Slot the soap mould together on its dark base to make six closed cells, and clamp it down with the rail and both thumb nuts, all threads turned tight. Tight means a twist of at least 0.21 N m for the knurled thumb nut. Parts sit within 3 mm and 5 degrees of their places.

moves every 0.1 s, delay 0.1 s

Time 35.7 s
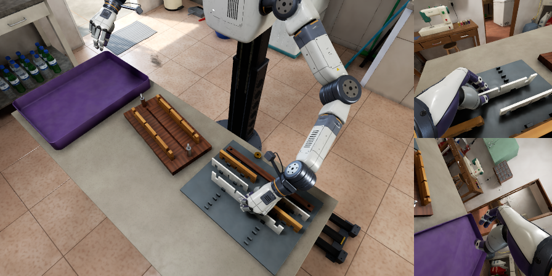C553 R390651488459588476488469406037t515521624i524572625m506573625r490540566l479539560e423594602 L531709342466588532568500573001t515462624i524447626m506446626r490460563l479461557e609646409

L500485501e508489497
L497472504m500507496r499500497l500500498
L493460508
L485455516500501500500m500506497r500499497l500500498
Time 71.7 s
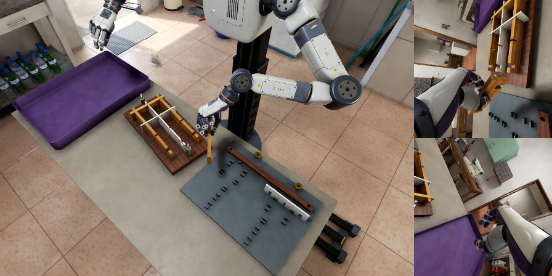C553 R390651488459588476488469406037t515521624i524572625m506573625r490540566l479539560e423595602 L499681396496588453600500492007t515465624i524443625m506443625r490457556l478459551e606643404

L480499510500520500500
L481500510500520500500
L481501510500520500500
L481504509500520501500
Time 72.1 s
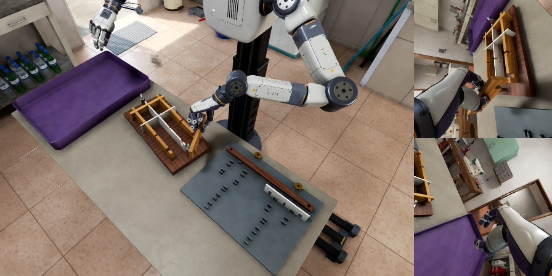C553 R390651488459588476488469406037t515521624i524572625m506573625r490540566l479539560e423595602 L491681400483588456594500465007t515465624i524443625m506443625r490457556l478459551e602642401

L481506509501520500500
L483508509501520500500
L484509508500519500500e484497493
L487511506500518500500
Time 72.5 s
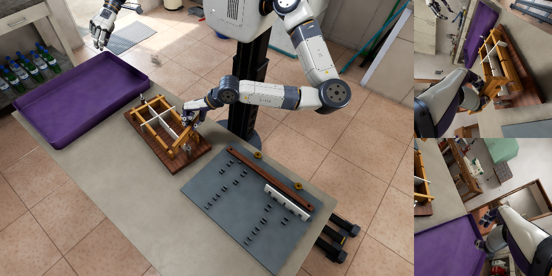C553 R390651488459588476488469406037t515521624i524572625m506573625r490540566l479539560e423595602 L484682403473588462583501444007t515465624i524443625m506443625r490457556l478459551e596642399

L490513504500516500500
L494514503500513501500
L497512502500508501500
L500508500
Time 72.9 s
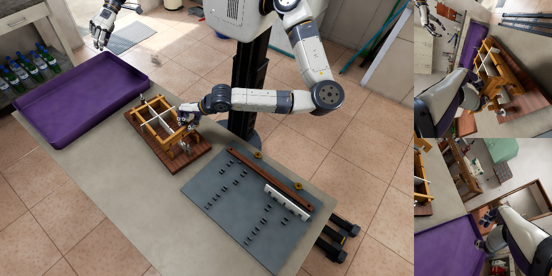C553 R390651488459588476488469406037t515521624i524572625m506573625r490540566l479539560e423594602 L479687406465588469567501426007t515465624i524443625m506443625r490457556l478459551e591642397

L500504500500501500500
hold
hold
hold
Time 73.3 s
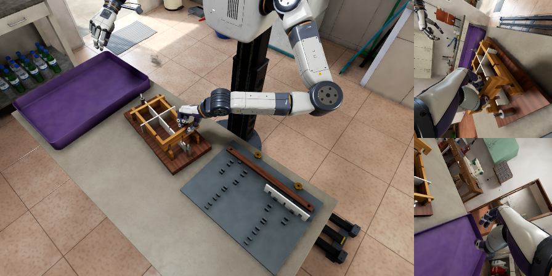C553 R390651488459588476488469406037t515521624i524572625m506573625r490540566l479539560e423594601 L478690406463588471563501422007t515465624i524443625m506443625r490457556l478459551e590642398

L500501500499501500500
L501503500497502501500
L501506500496502502500
L500507500496502502500
L500507500497502501500
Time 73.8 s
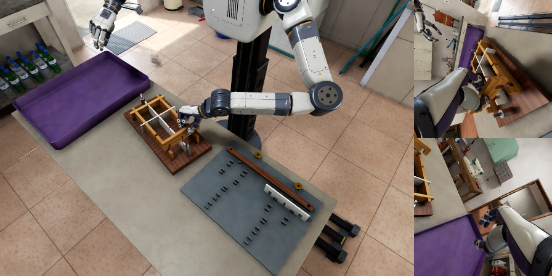C553 R390651488459588476488469406037t515521624i524572625m506573625r490540566l479539560e423594601 L478691406461587469562499421007t515465624i524443625m506443625r490457556l478459551e591643398

L500506500t500485495l500499500
L500507500
L500508500
L500511500501500499500
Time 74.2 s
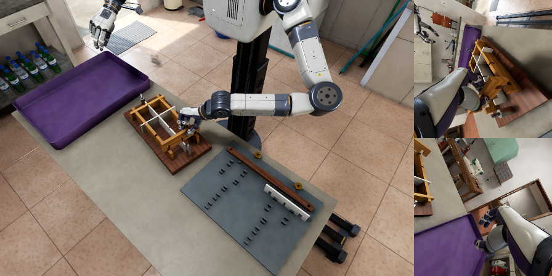C553 R390651488459588476488469406037t515521624i524572625m506573625r490540566l479539560e423594601 L478693406460586467560498420007t515465624i524443625m506443625r490457556l478458551e591643398

L500511500
L499510500501500498500
L499507500
hold
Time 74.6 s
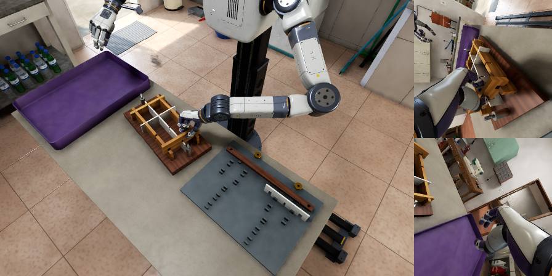C553 R390651488459588476488469406037t515521624i524572625m506573625r490540566l479539560e423594601 L478698406461587468560498420007t515465624i523443625m506443625r490457556l478458551e590645399

L500501500
hold
hold
L500500500501499500500
L500501500
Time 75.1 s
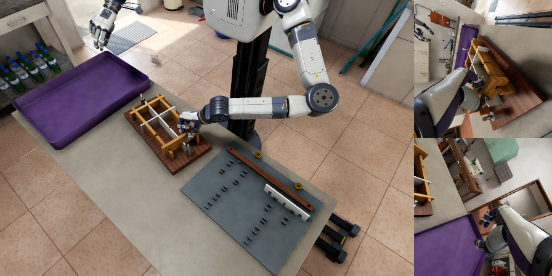C553 R390651488459588476488469406037t515521624i524572625m506573625r490540566l479539560e423594601 L478699406462587469560497420007t515465624i523443625m506443625r490457556l478458551e589645399

L500502500501498501500
L501504500
L501506500
L501509500
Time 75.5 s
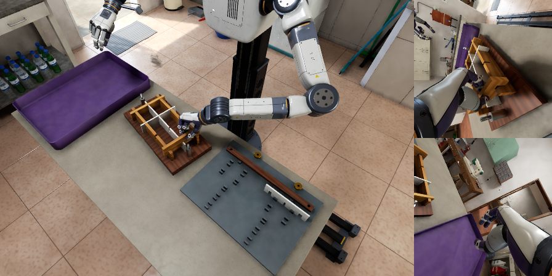C553 R390651488459588476488469406037t515521624i524572625m506573625r490540566l479539560e423594602 L478700406462587469562499421007t515465624i523443625m506443625r490457556l478458551e590646399

L500512501
L500514500
L500512500
L500509500
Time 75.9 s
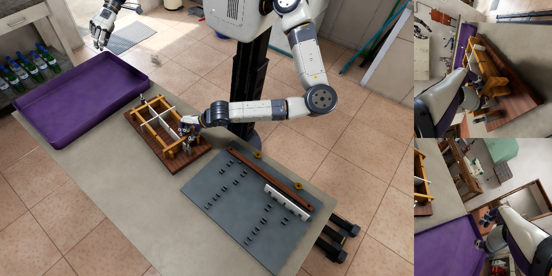C553 R390651488459588476488469406037t515521624i524572625m506573625r490540566l479539560e423594602 L478705406462587469562499421007t514465624i523443625m506443625r490457556l478458551e590647400

L500505500
hold
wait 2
L500501500t501489496i499506498m500506497
Lt500496499i500502499m500502499
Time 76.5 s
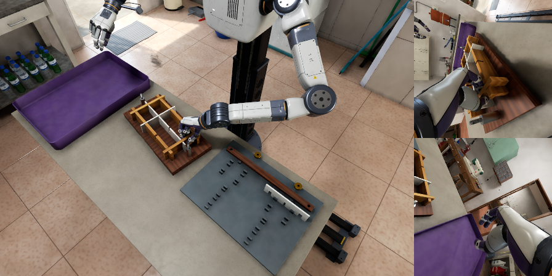C553 R390651488459588476488469406037t515521624i524572625m506573625r490540566l479539560e423594601 L478706406462587469562499421007t514465624i523443625m506443625r490457556l478458551e589648401

L500500500t500501500i500499500m500499500
L500499500t500503500i500496500m500497500
L500493500t500505500i500495500m500495500
L500486499500499500500t500508500i500492500m500490500r500502504l501502503
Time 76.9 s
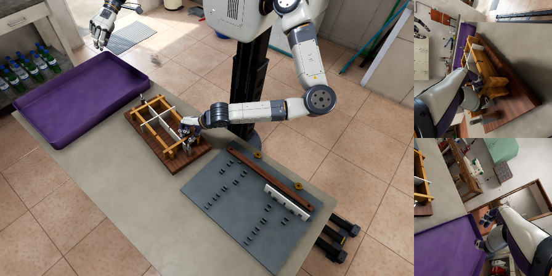C553 R390651488459588476488469406037t515521624i524572625m506573625r490540566l479539560e423594602 L478706406462587469562499421011t514467624i524441625m506442625r490457556l478458551e589648401

L502478498500496501500t501505500m500493500r500501504l500501503
L506475497500493500500t501499500i500499500m500499500r500502507l500501504
L513477492501488500500
L520483486501484500500r500500503l501502504
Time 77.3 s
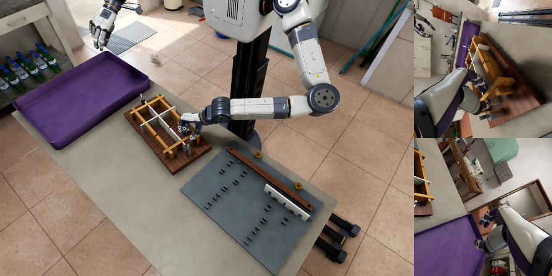C553 R390652488459588476488469406037t515521624i524572625m506573625r490540566l479539560e423594602 L479700406462587468564499424025t515474624i524434625m507433625r490459559l478459554e591646400

L527491481501481500500r500500502
L532497478500480500500r500500502l501501503
L535500476500479500500
L537500475500479500500r500500501
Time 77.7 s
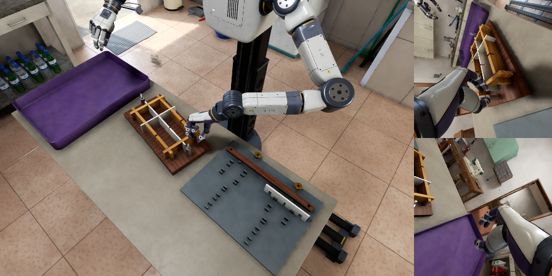C553 R390651488459588476488469406037t515521624i524572625m506573625r490540566l479539560e423594602 L489694399472587460582500442019t515470624i524436625m507436625r490460565l478461558e602642402

L538500474500479500500r500500501
L538500473500480500500
L538500472500480500500
L539500472500479500500
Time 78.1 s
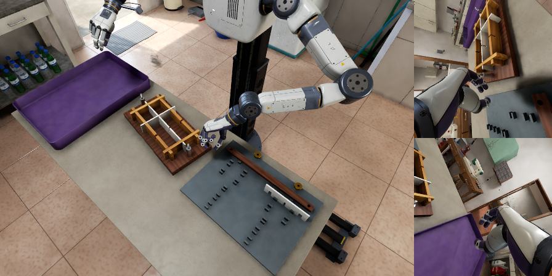C553 R390651488459588476488469406037t515521624i524572625m506573625r490540566l479539560e423594602 L505694388484587454595500468019t515470624i524436625m507436625r490460566l479461559e615636406

L540501471500479500500
L540501471500479500500
L540501471500480500500
L541501471501479500500
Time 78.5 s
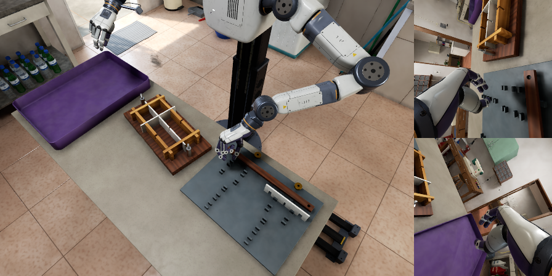C553 R390651488459588476488469406037t515521624i524572625m506573625r490540566l479539560e423594602 L521694376498588452600501496019t515470624i524436625m507436625r490460566l479461559e624628409

L541501471501479500500
L540502471500479500500
L538503471500479500500
L538504471500479500500
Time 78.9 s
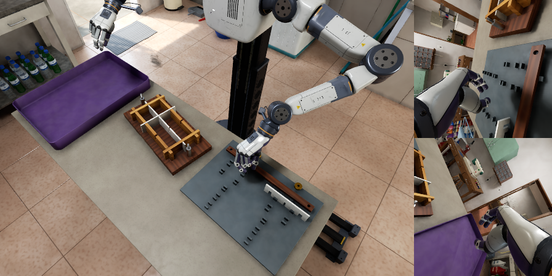C553 R390651488459588476488469406037t515521624i524572625m506573625r490540566l479539560e423594602 L535695366509588454598501521019t515470624i524436625m507436625r490460566l479461559e629619411

L536504473500480500500
L536505474500480499500
L534507475501479499500
L530507478500480500500
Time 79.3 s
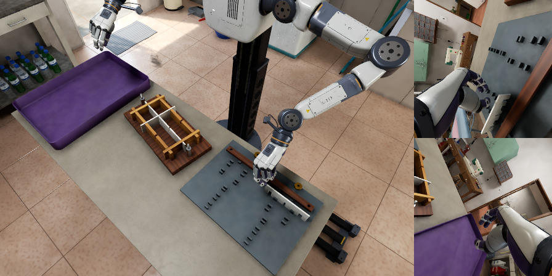C553 R390651488459588476488469406037t515521624i524572625m506573625r490540566l479539560e423594602 L553697354523588459586501551019t515470624i524436625m507436625r490460566l479461559e630614411

L523508483500482500500
L516508488500486500500
L508508493500490500500
L503508497500494500500
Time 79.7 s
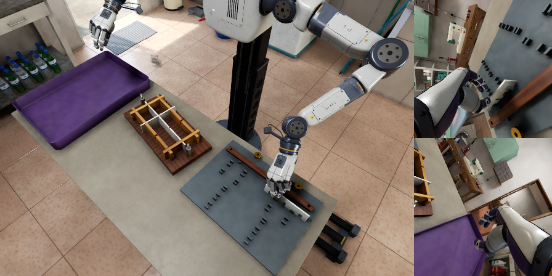C553 R390651488459588476488469406037t515521624i524572625m506573625r490540566l479539560e423594602 L563700347532589467572500570019t515470624i524436625m507436625r490460566l479461559e630616412

L501505499
hold
hold
hold
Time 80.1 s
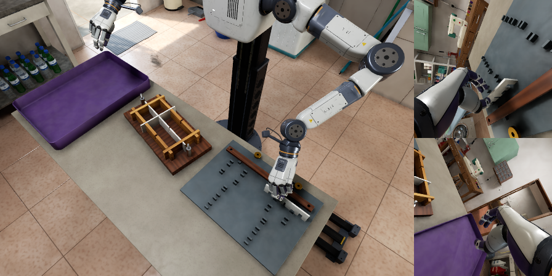C553 R390651488459588476488469406037t515521624i524572625m506573625r490540566l479539560e423594602 L564702346534589468568500574019t515470624i524436625m507436625r490460566l479461559e630619412

L499504500
L499509500
L499516500
L500521500t500496500i500504500m500505500
L500519499e496514501
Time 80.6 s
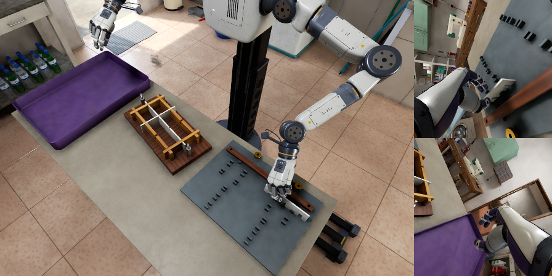C553 R390651488459588476488469406037t515521624i524572625m506573625r490540566l479539560e423594602 L564704346534589468568500574019t515470624i524436625m507436625r490460566l479461559e629622412

L500514500t500496500i500504500m500505500
L499506500t500496500i500504500m500505500
Li500504500m500505500
Lt500496500i500504500m500506500
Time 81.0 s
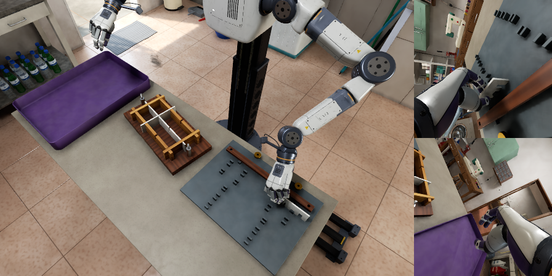C553 R390651488459588476488469406037t515521624i524572625m506573625r490540566l479539560e423595602 L563711346534589468568500574009t515466624i524441625m507442626r490460566l479461559e628627413

Lt500496500i500505500m500506500
Lt499500500i500505500m500501499
Lt500499500m500502499
Lt500494498i499501499m499504498r500500499
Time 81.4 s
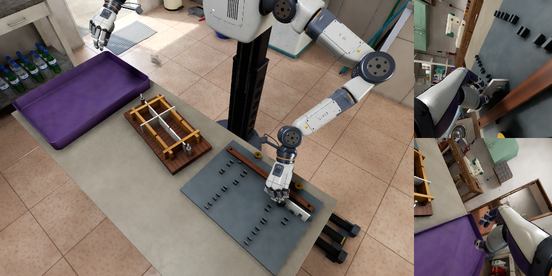C553 R390651488459588476488469406037t515521624i524572625m506573625r490540566l479539560e423595602 L563711346534589468568500574003t515464625i524446626m507447626r490460566l479461559e628627413

Lt501488496i499502498m499506498r500500497l500500498
L501494500t501485495i499504498m499507497l501500497
L500486500500501500500i499505498r500500497
L496472503500505500500t501487496r500500497l501499497
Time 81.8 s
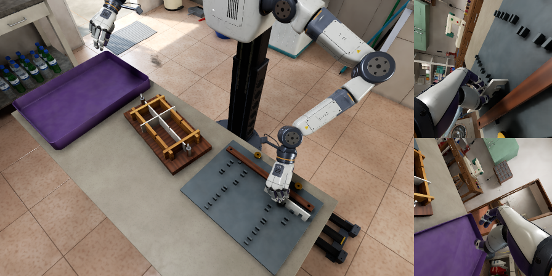C553 R390651488459588476488469406037t515521624i524572625m506573625r490540566l479539560e423595602 L563711346534589468568500574001t515463624i524446625m506447626r490460564l478461558e628626413

L491463508500509500500
L481458515500514500500t501488496r500500497l500500498
L472462523500518500500r500499497l500500498
L465468529500520500500
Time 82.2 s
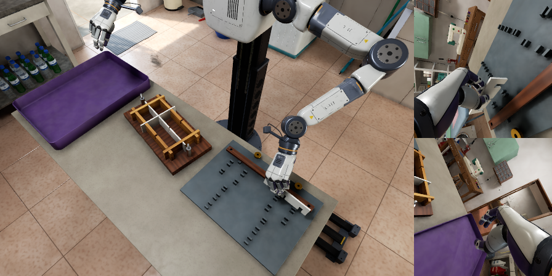C553 R390651488459588476488469406037t515521624i524572625m506573625r490540566l479539560e423595602 L560697349530588465576500565000t515462624i524446625m506447626r490460561l479460555e630614411

L462474532500520500500r500499497l500499498
L459479533500520500500
L457482534500520500500
L457486535501520500500r500499499l500499499
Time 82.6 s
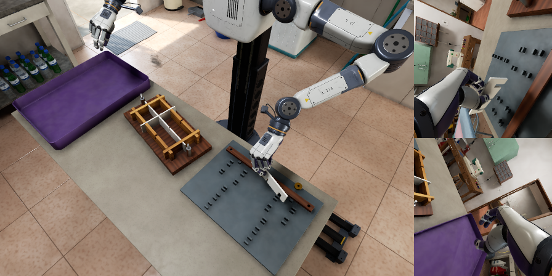C553 R390651488459588476488469406037t515521624i524572625m506573625r490540566l479539560e423595602 L545686361520588457591500542000t515462624i524446625m506447626r490459557l478459552e630609411

L456489535501520500500
L455492536500520500500
L454494536500520501500
L456496535500520501500
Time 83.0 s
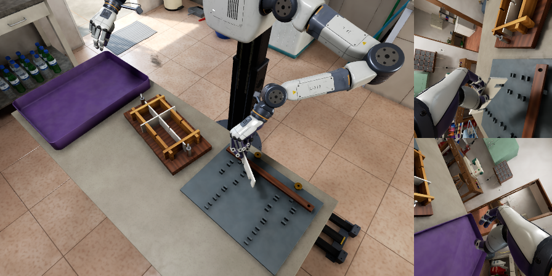C553 R390651488459588476488469406037t515521624i524572625m506573625r490540566l479539560e423595602 L527681375507588454599500516000t515462624i524446625m506447626r490458556l478458551e627621410

L455498536500520500500
L455500536500519500500
L454501536500520500500
L455502535500520500500
